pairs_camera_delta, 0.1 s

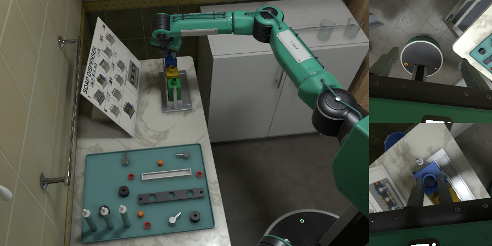R -60 -282 1491, 11 30 95, 95 26 -19, 23. L 142 357 752, 0 61 79, -56 -65 50, 110. Base. Camera 1175, 0 -61 -79

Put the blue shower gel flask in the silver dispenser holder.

R: position x=+0 y=+3 z=+3 rotation rx=+0.1 ry=+0.0 rz=+0.0 grip=-11 | L: position x=+0 y=+0 z=+0 rotation rx=+0.0 ry=-0.1 rz=+0.0
